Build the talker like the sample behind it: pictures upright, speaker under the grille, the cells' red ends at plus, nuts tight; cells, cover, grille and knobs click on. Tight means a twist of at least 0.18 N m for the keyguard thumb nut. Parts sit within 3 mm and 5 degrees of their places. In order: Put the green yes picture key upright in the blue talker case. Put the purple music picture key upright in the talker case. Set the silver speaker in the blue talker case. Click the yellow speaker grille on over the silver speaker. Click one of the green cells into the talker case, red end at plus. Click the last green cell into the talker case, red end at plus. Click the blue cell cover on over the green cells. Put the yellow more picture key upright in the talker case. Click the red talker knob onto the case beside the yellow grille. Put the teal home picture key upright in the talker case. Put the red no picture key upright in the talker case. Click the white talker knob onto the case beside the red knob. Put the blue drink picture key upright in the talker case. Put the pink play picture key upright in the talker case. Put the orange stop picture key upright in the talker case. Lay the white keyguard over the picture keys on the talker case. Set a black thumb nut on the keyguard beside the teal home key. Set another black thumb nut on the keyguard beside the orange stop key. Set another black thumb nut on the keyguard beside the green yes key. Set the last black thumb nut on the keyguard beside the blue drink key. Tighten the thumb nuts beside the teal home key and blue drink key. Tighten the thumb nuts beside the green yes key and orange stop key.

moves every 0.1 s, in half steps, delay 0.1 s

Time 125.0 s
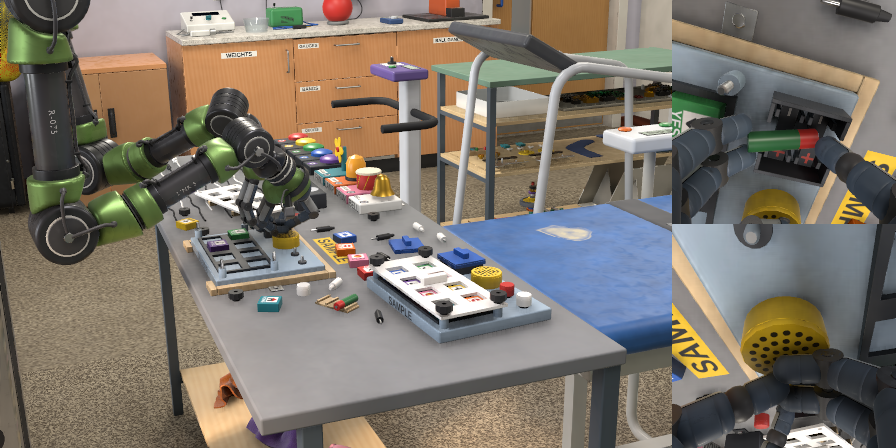C518 R473636663491589544402500480000t500494626i512503626m488503631e386612601 L464635678501600500588499547041t500530645i512470647m488473647e374610700

L502502504498516506500i500498500m500498500
L502504504498514506500
L500506506499512504500t500501500
L500508503499510504500t500499500
Ri500502504 L500508503t500499500
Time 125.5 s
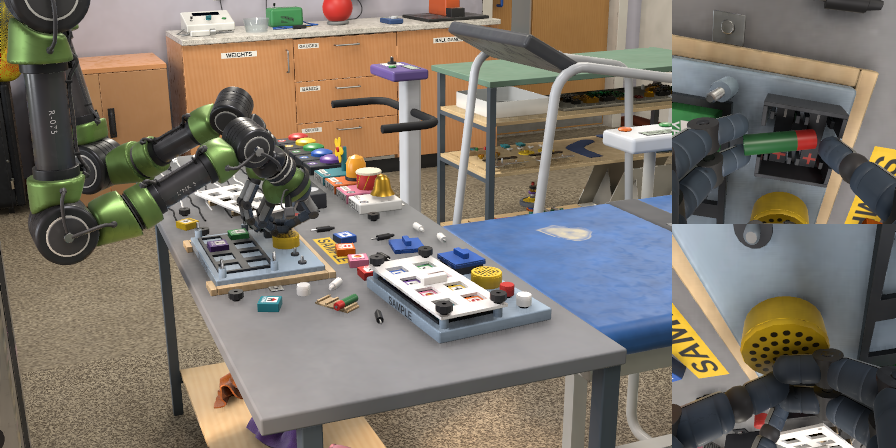C518 R473636663491589544402500480000t500494626i512503626m488503631e386612601 L465635678497600499592503539046t500532645i512468647m488470647e375610701

L500508503
L500506503
Lm500503499
hold
Lm500503499
Rt500500501 Lm500503499
